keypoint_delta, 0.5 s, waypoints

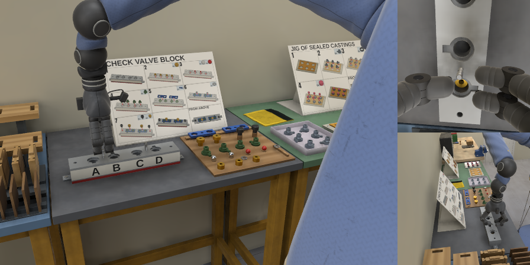R -273 436 911, -2 100 6, 36 6 -93, 20, tips 0 -22 159, 15 21 161, -15 21 161. Camera 520, 0 39 92, 100 0 0

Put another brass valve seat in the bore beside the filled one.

R619493522507501493501498491t500500500i500500499m500500500
